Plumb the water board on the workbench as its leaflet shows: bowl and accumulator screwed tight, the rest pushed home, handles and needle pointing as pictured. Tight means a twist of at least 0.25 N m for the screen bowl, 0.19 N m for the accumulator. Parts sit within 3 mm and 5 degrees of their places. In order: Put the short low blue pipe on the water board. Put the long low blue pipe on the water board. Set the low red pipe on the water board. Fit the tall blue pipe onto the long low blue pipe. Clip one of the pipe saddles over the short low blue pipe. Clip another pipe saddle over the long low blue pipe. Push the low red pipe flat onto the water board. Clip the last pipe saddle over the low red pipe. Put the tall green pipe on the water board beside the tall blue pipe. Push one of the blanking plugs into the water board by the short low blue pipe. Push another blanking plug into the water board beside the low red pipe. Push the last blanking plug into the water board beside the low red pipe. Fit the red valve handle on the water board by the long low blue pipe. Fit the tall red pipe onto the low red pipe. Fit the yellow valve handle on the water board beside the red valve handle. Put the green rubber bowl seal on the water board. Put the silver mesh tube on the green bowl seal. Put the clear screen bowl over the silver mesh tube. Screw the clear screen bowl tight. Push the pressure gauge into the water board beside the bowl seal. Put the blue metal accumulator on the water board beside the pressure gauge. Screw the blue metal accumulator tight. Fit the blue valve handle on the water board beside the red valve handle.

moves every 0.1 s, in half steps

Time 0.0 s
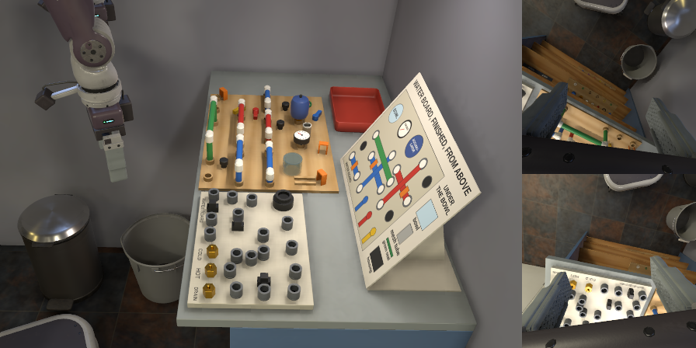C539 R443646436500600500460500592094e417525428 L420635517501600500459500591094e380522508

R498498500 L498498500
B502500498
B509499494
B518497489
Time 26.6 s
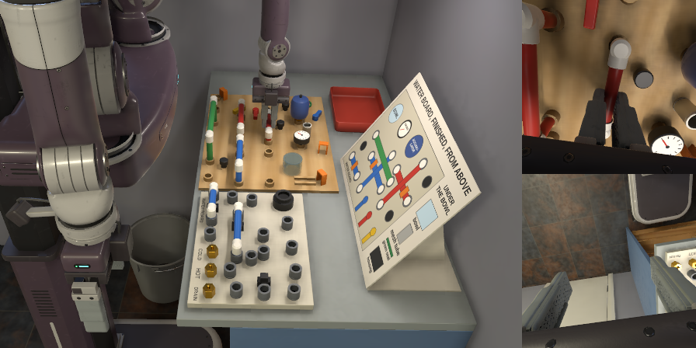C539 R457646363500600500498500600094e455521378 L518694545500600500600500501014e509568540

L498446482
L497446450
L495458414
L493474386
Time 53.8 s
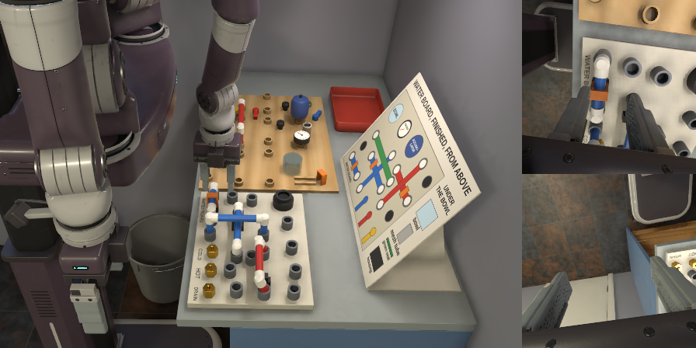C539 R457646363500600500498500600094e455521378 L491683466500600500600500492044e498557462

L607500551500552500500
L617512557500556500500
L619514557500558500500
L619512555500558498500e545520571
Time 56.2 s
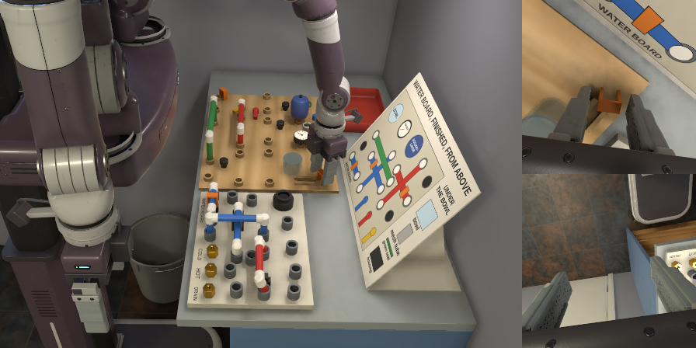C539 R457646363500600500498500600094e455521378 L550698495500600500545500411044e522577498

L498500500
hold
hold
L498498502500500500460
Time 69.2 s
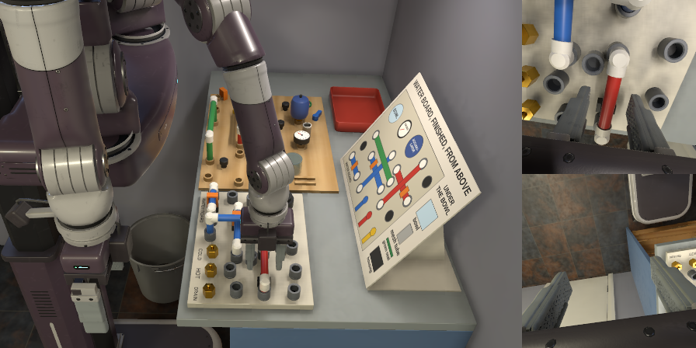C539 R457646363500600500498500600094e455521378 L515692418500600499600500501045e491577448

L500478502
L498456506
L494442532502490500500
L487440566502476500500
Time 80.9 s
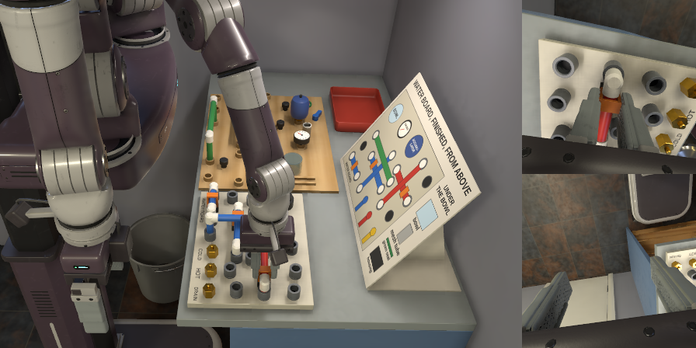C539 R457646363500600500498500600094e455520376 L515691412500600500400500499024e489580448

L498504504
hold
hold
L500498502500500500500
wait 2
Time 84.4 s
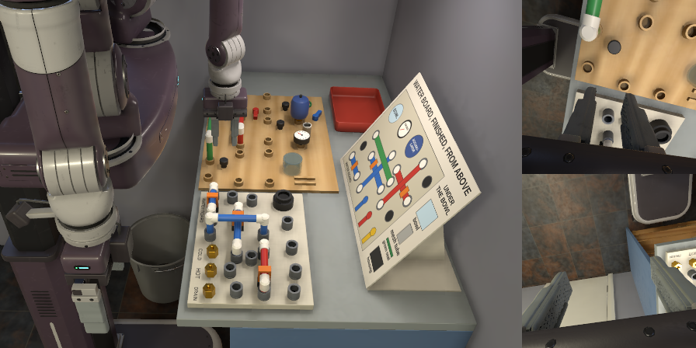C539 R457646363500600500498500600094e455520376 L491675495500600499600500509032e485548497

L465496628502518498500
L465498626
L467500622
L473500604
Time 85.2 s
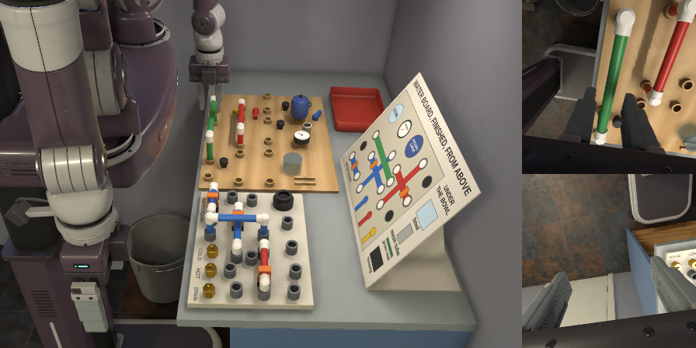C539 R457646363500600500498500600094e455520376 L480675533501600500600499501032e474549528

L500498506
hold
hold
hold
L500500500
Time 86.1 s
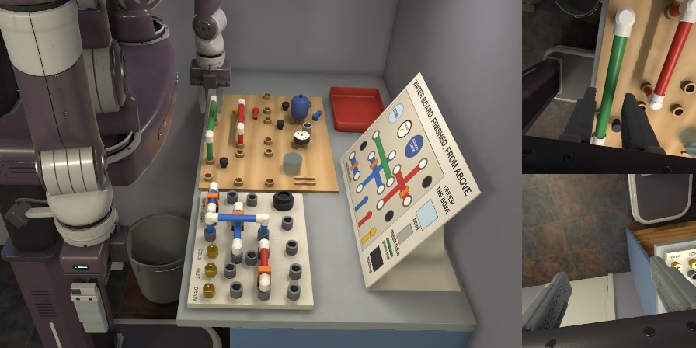C539 R457646363500600500498500600094e456520374 L481677533500600500600500501032e474551528

L500528500
L500524502498500500500
L502518500
L500512500
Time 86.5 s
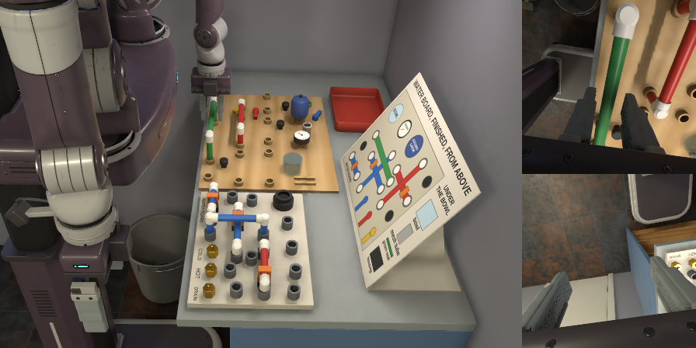C539 R457646363500600500498500600094e456520374 L481683533500600499600500501032e475557529

L500508500e504508502
L498504500502500500500e508504504
Le510500506
Le508498506
L500500500e508498506
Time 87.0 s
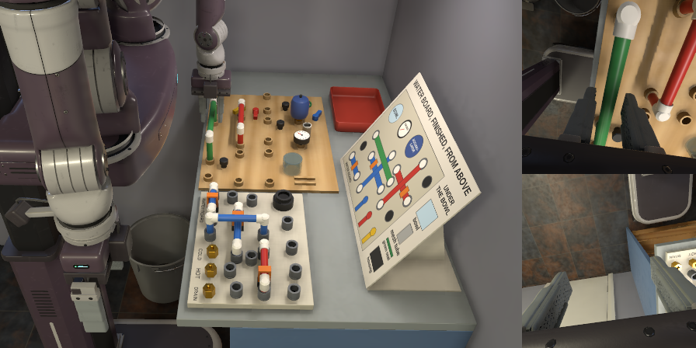C539 R457646363500600500498500600094e456520374 L481684533499600499600501501032e475558529

Le508498506
Le510498506
L500500500500500500500
hold
L500498500500500500468
hold
L500500502
hold
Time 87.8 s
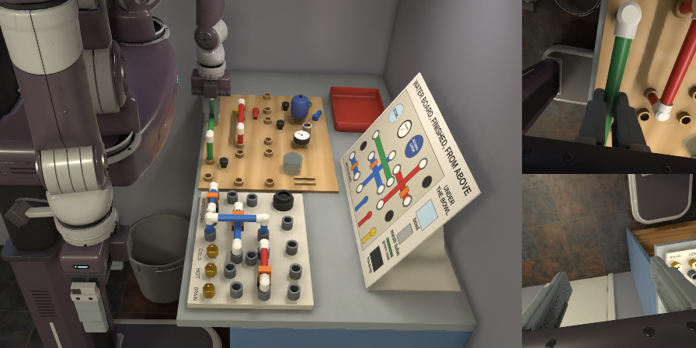C539 R457646363500600500498500600094e456520374 L481684533499600499600501501014e475558529

hold
L500500500498500502500
hold
hold
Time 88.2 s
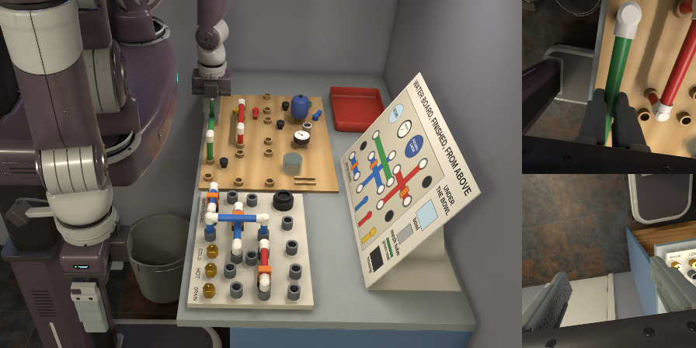C539 R457646363500600500498500600094e456520374 L481684533499600499600501501014e476558529

hold
hold
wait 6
L500492500
L500468502
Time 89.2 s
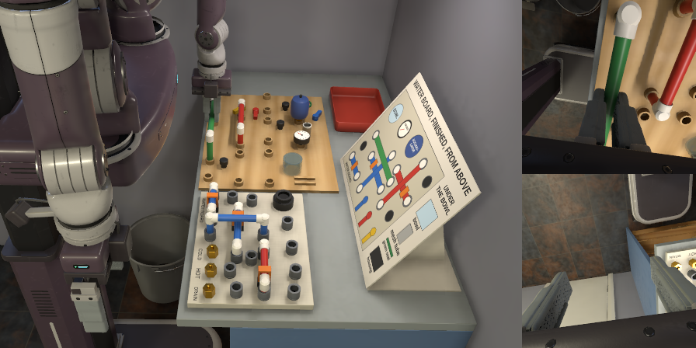C539 R457646363500600500498500600094e456520374 L481684533499600499600501501014e476557529

L502448492
L510436466
L521438434
L529450406
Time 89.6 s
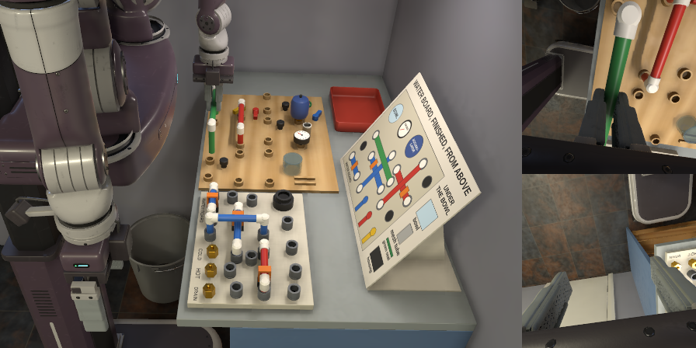C539 R457646363500600500498500600094e456520374 L483671526499600500600501501014e477545523

Re500500502 L535460388e525460412
Re500500504 L537464382e529464406
Re500500504 L535468382496500500500e537468408
L537478380
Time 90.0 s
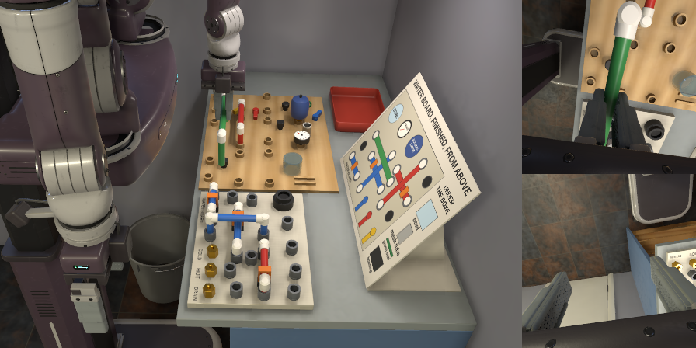C539 R457646363500600500498500600094e455520375 L491663502499600501600501501014e483536502

L539484378
L537490380
L533492392
L521496424e515498442
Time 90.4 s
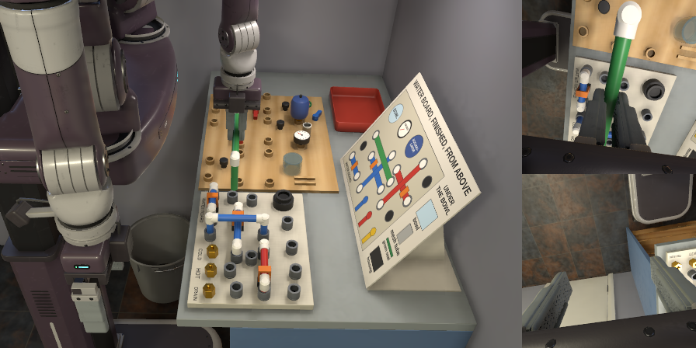C539 R457646363500600500498500600094e455520375 L499660477499600500600501501014e494533481

L512498456
L508498472e502500480
L506498474
L508498472
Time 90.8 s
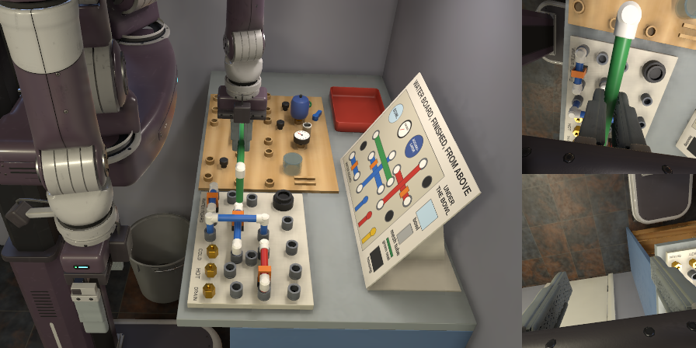C539 R457646363500600500498500600094e455520375 L502659469499600499600501501014e496533474

L510500470
Re502498488 L510498470e492502488
L510498468
L513522454500502502500
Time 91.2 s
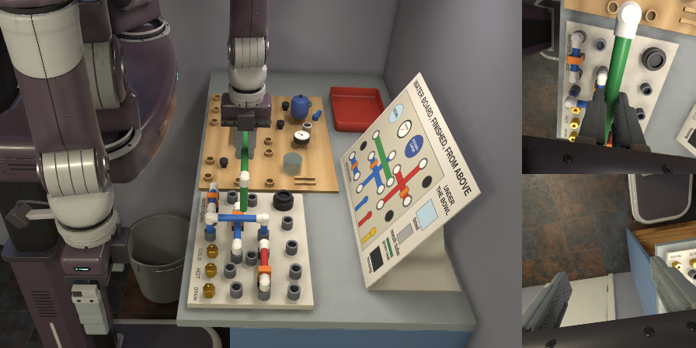C539 R457647362500600500498500600094e456520374 L504660462500600499600500501014e496533469

L521548436
L523562438
L519558452
L512538472
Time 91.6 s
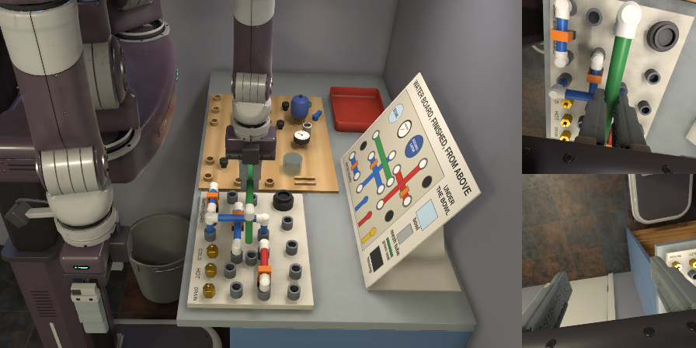C539 R457646362500600500498500600094e456520374 L507672451501600498600499501014e499546459

L508518486
L504506496
hold
hold
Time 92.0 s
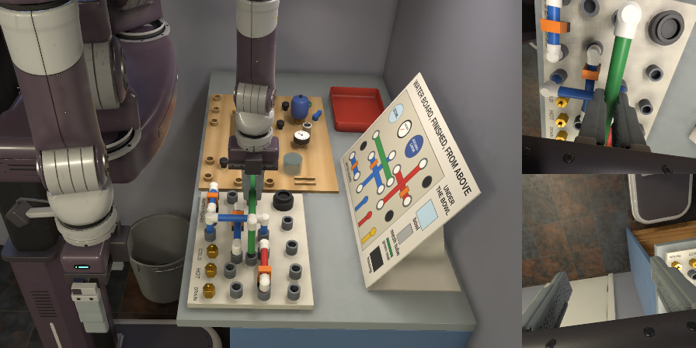C539 R457646363500600500498500600094e456520374 L508674449501600497600499501014e500548457

L500500500
hold
L500504500
L500508502
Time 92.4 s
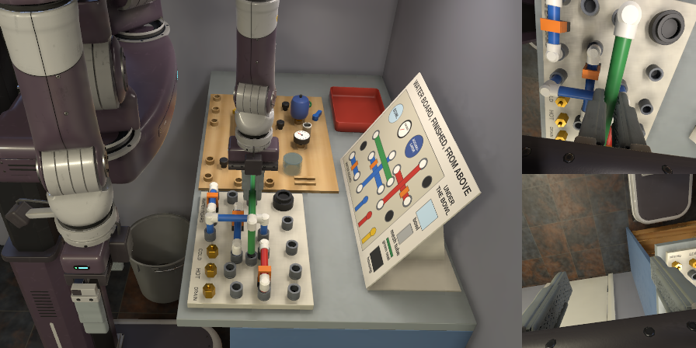C539 R457646363500600500498500600094e456520374 L508674449501600497600499501014e500549457

L500510502502498504500
L500510500502498504500
L500510500
L500508500
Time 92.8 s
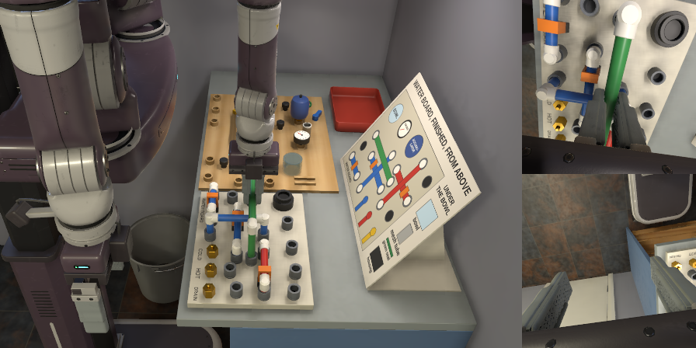C539 R457646363500600500498500600094e456520374 L508677449500600498600500501014e501551456

L500510500
L500510500
L498510500
L498508502
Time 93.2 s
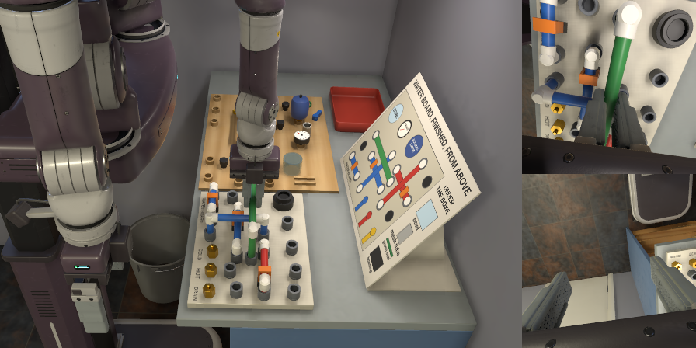C539 R457646363500600500498500600094e456520374 L508680449500600499600500501014e502554456

L498510502
L498510502
hold
L498508502
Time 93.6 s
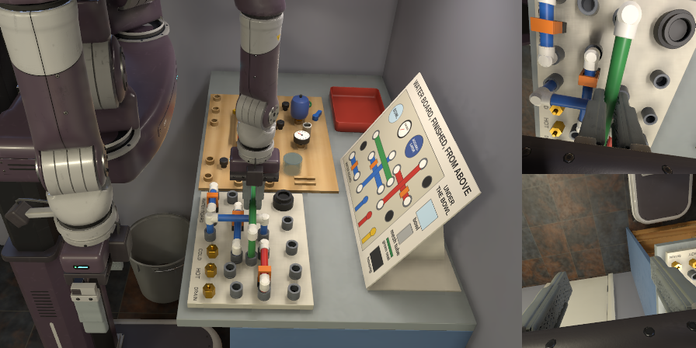C539 R457646363500600500498500600094e456520374 L508681449499600499600501501014e502555456

hold
hold
L500500502500500500500
hold
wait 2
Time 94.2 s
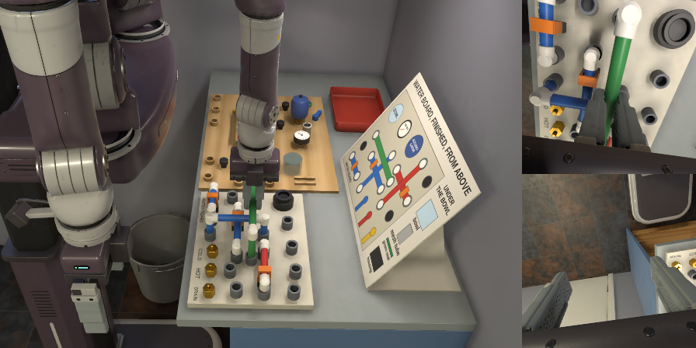C539 R457646363500600500498500600094e456520374 L508681449499600499600501501014e502555456

L498498502
hold
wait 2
L500500502500500500528
hold
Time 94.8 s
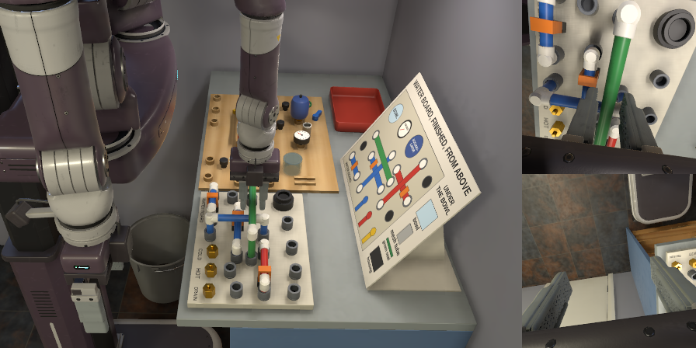C539 R457646363500600500498500600094e456520374 L508681449499600499600501501028e502555455

hold
L498498502
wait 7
L498492502
L498484502
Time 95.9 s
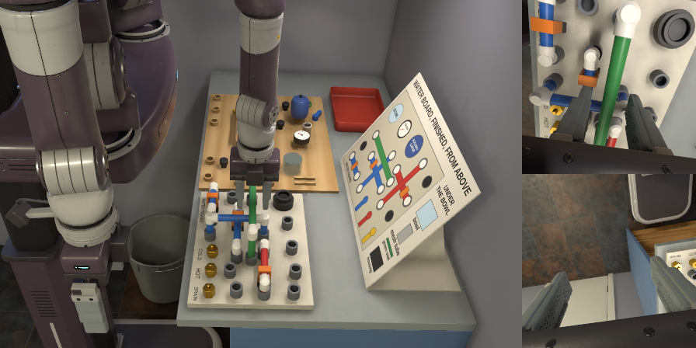C539 R457646363500600500498500600094e456520374 L508680449500600499600500501042e502554456

L498480502
L498476502
L498468502500500502500
L500464502
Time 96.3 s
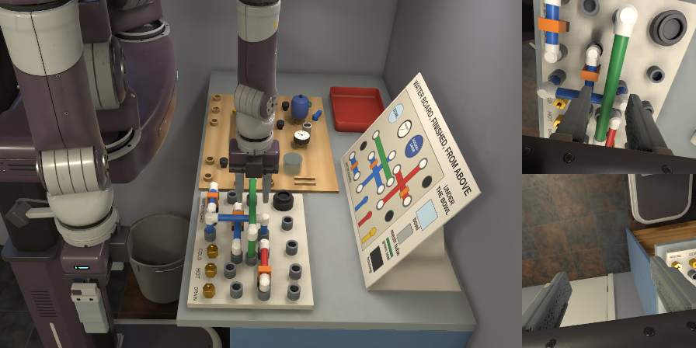C539 R457646363500600500498500600094e456520374 L508675449501600497600499501042e500549457

L500466502
L498470504
L498482504
L498492502
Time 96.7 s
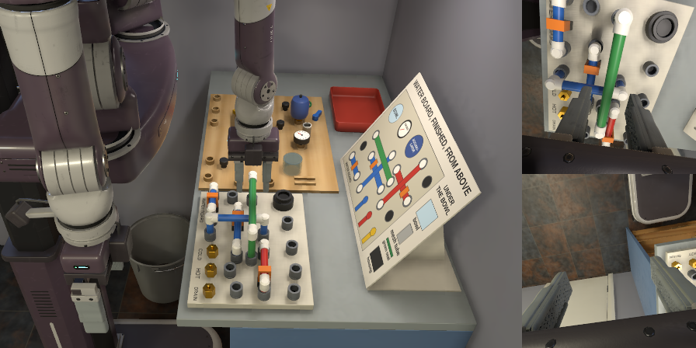C539 R457646363500600500498500600094e456520374 L508669449502600496600498501042e498544459

hold
hold
L498500502500500500500
L500500504
L506500508
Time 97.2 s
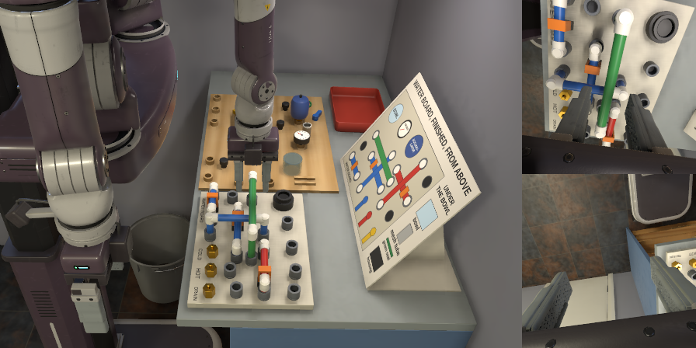C539 R457646363500600500498500600094e456520374 L508669449502600496600498501042e498544459

L518502512500502498500
L528504518500504496500
L538504526502506494500
L548506537502506494500
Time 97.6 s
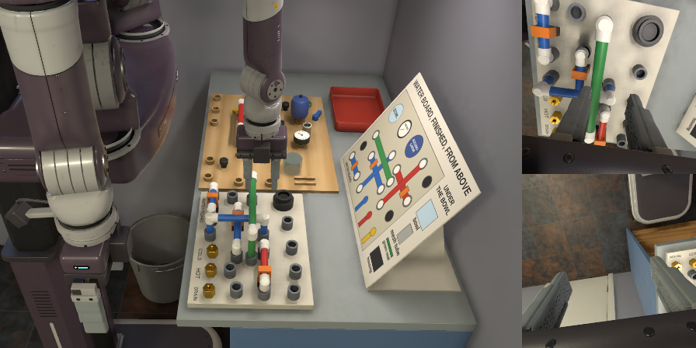C539 R457646363500600500498500600094e456520374 L514670452504600496600496499042e502545463

L556506545502508492500
L559508555504510492500
L561510567506510492500
L563510579508510494500
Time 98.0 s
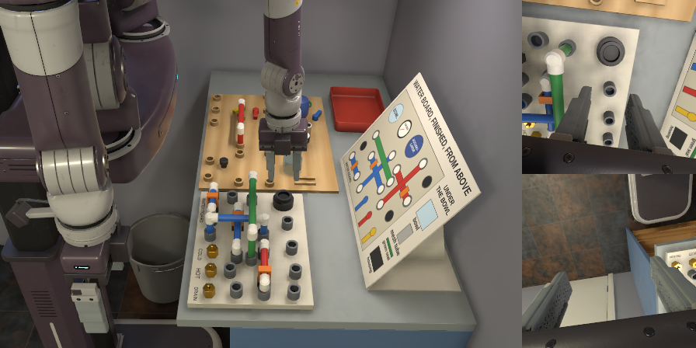C539 R457646363500600500498500600094e456520374 L525672462508600498599492493042e509547472

L561510591510510494500
L555512603512512498500e523520570
L547514609514512500500e521522572
Re500500500 L539514616514512504500e511524578
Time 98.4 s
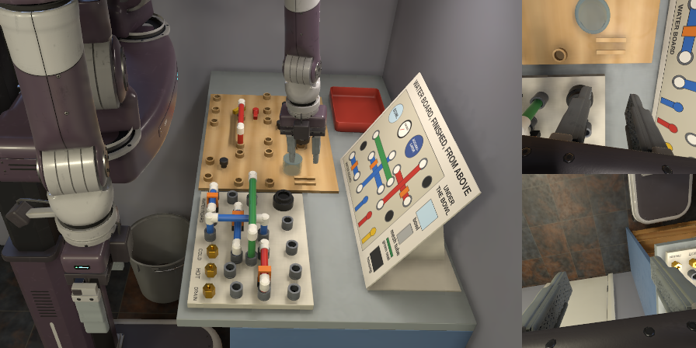C539 R457646363500600500498500600094e456520374 L538675485512599505598489483042e516551486

L527514620512514506500e519520582
L515514622510514508500e515520586
L507514620508512510500
L495516618504512510500e503522588
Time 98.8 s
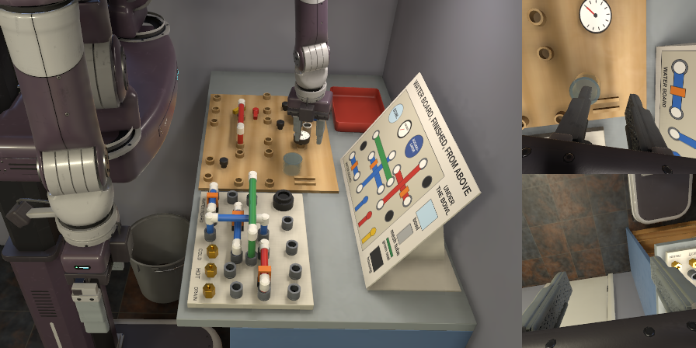C539 R457646363500600500498500600094e456520373 L542679510507599510596496472042e520555504

L485516610500514510500e495518588
L479514602498514510500e489518582
L473514592498512510500e487516576
L471512582496512508500e481514574
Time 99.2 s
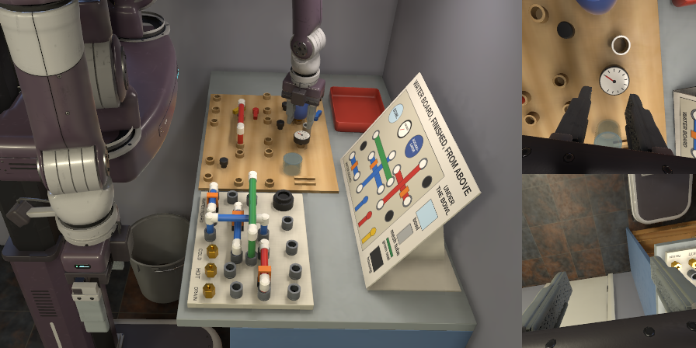C539 R457646363500600500498500600094e456520373 L538682530502600509593501464042e520559523

L471510572494512506500e421534547
L471510562492510504500
L471510554492510502500
L476508544494510500500
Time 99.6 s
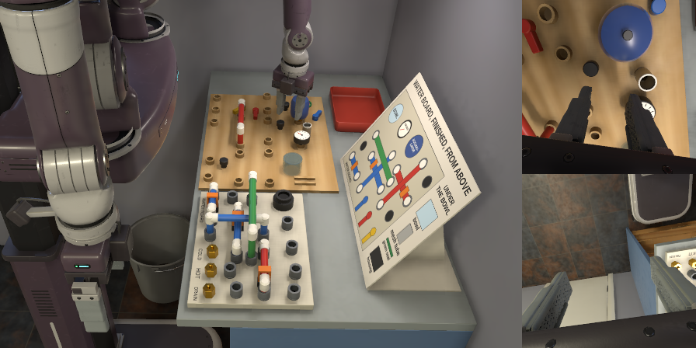C539 R457646363500600500498500600094e456520374 L531686545499600503590503456042e516561536

L480504536496508498500
L484504528496506498500
L486502520496506500500
Re500500500 L490500510e418532469
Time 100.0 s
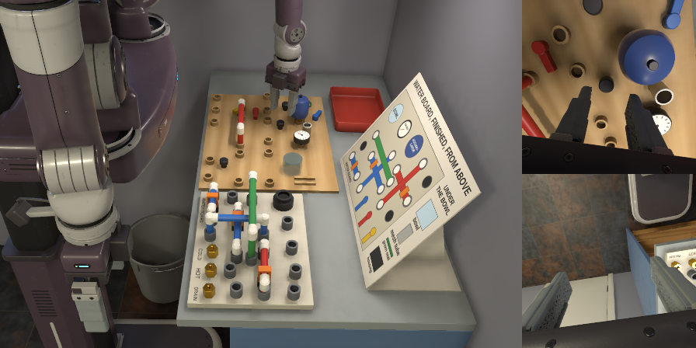C539 R457646363500600500498500600094e456520374 L528687551500600500588500452042e513562543

Re500500500 L496500504e422530461
Re500500500 Le424530457
Re500500500 Le422530459
L496500502
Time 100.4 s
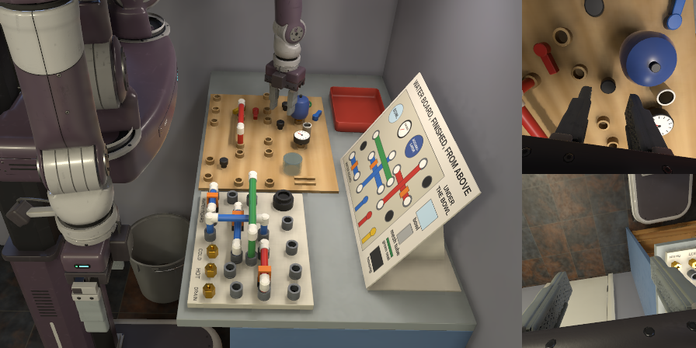C539 R457646363500600500498500600094e456520374 L527687552499600500587501451042e512562543

L496500502500500498494
L496502502
L496506500
L496520498
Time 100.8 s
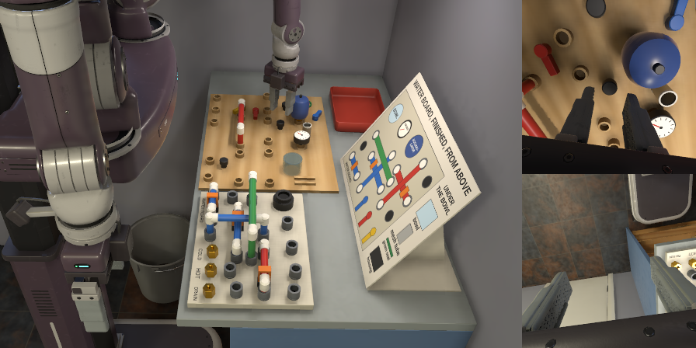C539 R457646363500600500498500600094e456520374 L526688552500600500587500451036e512563544

L496536498
L498540500
L498534500
L498524500
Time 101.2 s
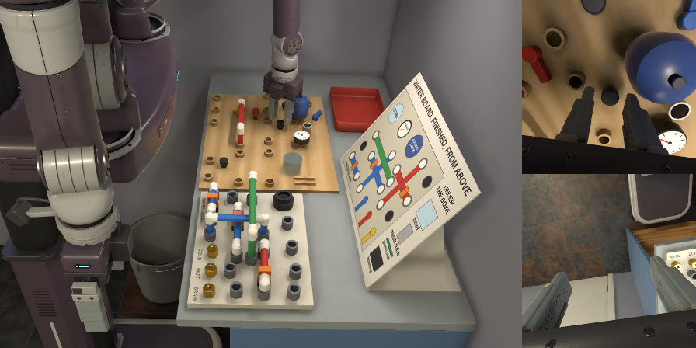C539 R457646363500600500498500600094e456520374 L526696552500600500587500451036e514570545

L498516500
L498508500
L498504500
hold
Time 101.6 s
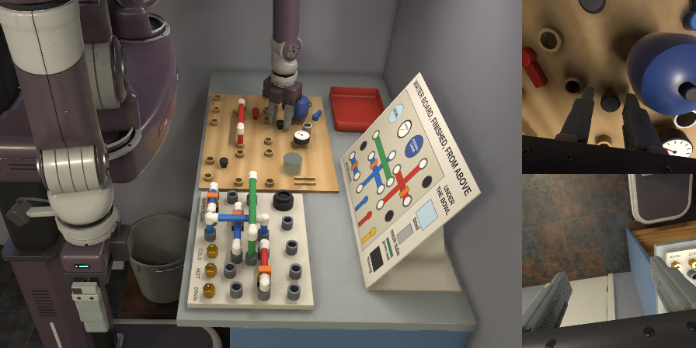C539 R457646363500600500498500600094e456520374 L526698552500600500587500451036e514573545

hold
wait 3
L498498498
hold
hold
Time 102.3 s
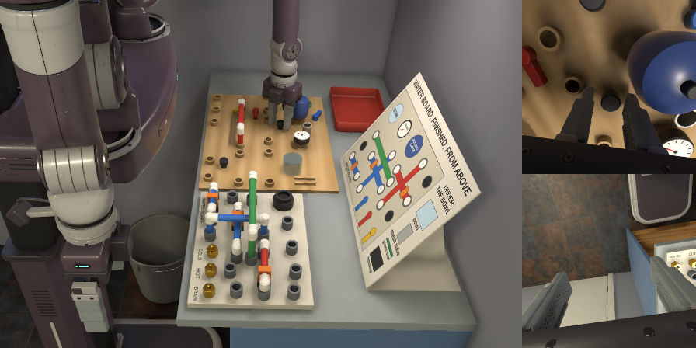C539 R457646363500600500498500600094e456520374 L526698552500600500587500451036e514573545

L498498500500500500464
hold
hold
hold
hold
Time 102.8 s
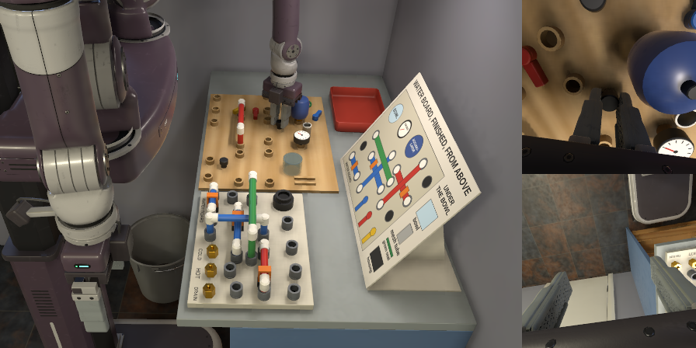C539 R457646363500600500498500600094e456520374 L526698552500600500587500451020e514573545

L500482498
L500458498
L490444476500498500500
L475446442500494500500
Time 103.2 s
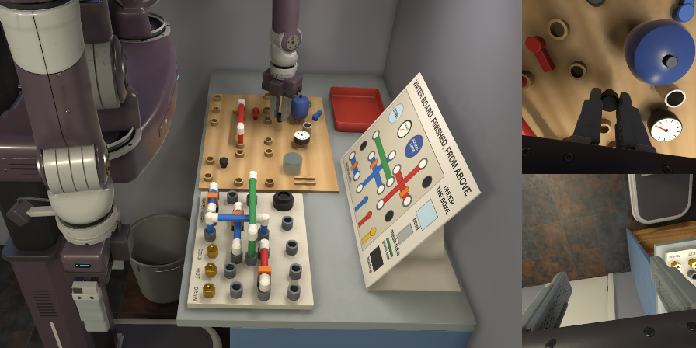C539 R457646363500600500498500600094e456520374 L525690549501600500588500452020e514566543

L463452408500492502500
L455462387500492502500
L453468381500490502500
L453468379498490502500
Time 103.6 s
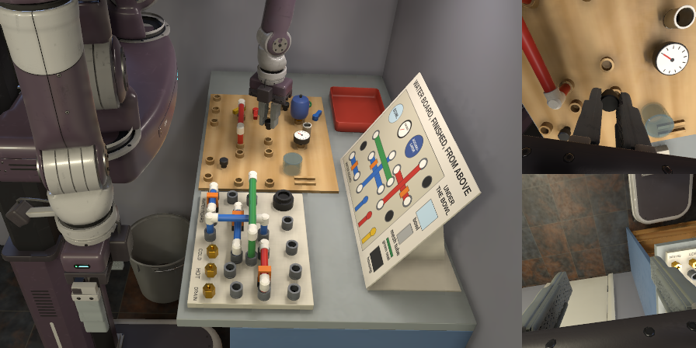C539 R457646363500600500498500600094e456520374 L517682525500600501591500458020e517556527

L453470379498490502500
L451470379498490500500
L451468379498490500500
L451470381496490500500
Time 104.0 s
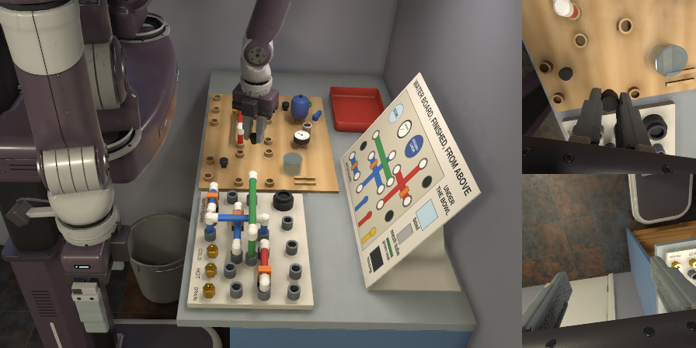C539 R457646363500600500498500600094e456520374 L507675499501600502594500465020e518550501

L451472379496490502500
L451478381498490502500
L457508402498490502500
L469546428
